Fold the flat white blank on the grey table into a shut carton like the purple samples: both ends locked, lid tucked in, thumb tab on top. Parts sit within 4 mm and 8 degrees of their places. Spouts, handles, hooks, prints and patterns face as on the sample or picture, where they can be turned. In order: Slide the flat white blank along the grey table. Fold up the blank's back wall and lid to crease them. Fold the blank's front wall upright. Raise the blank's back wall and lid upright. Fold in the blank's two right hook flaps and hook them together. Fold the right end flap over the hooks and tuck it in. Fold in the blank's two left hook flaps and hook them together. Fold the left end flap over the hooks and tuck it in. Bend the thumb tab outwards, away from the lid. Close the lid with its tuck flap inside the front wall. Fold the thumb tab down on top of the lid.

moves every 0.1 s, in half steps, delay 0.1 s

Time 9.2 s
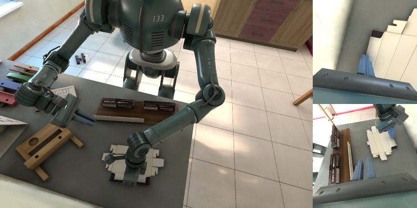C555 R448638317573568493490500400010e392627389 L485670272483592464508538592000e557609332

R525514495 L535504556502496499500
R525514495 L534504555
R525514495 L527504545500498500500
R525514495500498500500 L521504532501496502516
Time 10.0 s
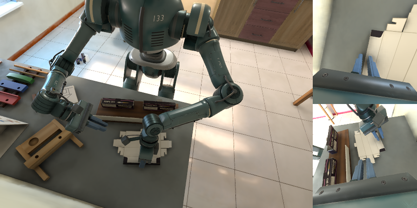C555 R459644314573568495492500400010e398630386 L495670288484592464504537593016e574610336

R525512495500498500500 L500458513509502511540
R526512494 L502468509519504523540
R526514494 L506470508524504530540
R525514495 L513466510525504531540
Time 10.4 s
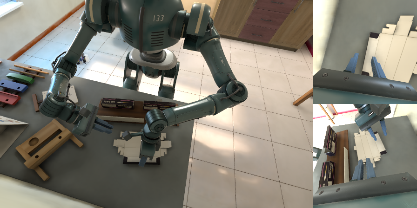C555 R464646313573568495493500400010e401631384 L495662290474592472502530596048e580608337

R525514495 L520468515525504531540
R525512495 L527472514525504531533
R525512495500498500500 L531478513522504531500
R525514495 L533480512522504531500
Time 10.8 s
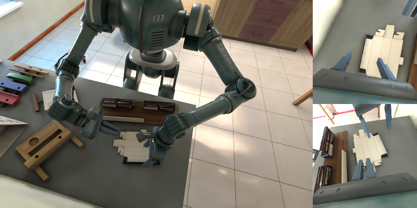C555 R470649312573568495493500400010e404632382 L500656293453588489500512599084e589608342

R526514494 L534480514525504531500
R525512495 L533480515525506531500
R519510498500498500500 L527484511525506531500
R513508497 L518488509523504528500
